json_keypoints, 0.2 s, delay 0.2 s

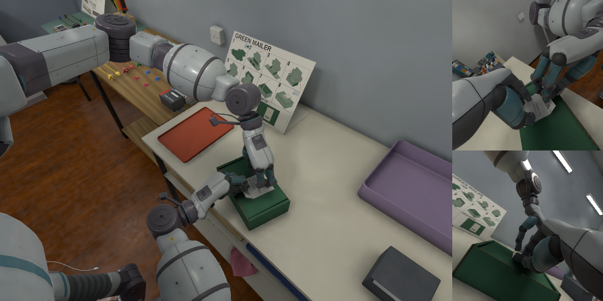R 541 -22 102, 76 -6 -65, 64 -7 76, 0, tips 21 48 153, 30 65 154, 6 63 154. L 606 -29 106, 1 0 -100, 16 99 0, 30, tips 22 -33 153, 30 -83 155, 6 -83 154. Base. Camera 295 -381 778, 33 57 -75, 81 -58 -7
{"right": {"points": [449.9, -14.4, 179.3, 534.9, -20.9, 94.3, 547.8, -22.2, 109.6], "thumb": [21.4, 47.7, 153.0], "index": [29.7, 64.6, 154.3], "middle": [6.2, 63.3, 154.5]}, "left": {"points": [605.0, -29.6, 226.1, 609.8, -4.8, 106.3, 601.8, -53.7, 106.1], "thumb": [21.6, -33.1, 153.2], "index": [29.7, -83.2, 154.6], "middle": [5.9, -82.9, 154.4]}, "base": [0.0, 0.0, 0.000]}

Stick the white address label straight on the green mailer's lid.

{"right": {"points": [450.1, -14.2, 178.8, 535.0, -20.7, 93.5, 548.0, -22.0, 109.1], "thumb": [22.1, 56.8, 150.2], "index": [29.1, 58.6, 152.1], "middle": [6.2, 61.1, 153.0]}, "left": {"points": [601.4, -36.9, 203.5, 606.0, -12.2, 83.5, 597.9, -61.0, 83.4], "thumb": [22.0, -32.3, 153.2], "index": [29.0, -83.8, 154.5], "middle": [5.9, -83.2, 154.9]}, "base": [-0.1, 0.1, 0.000]}
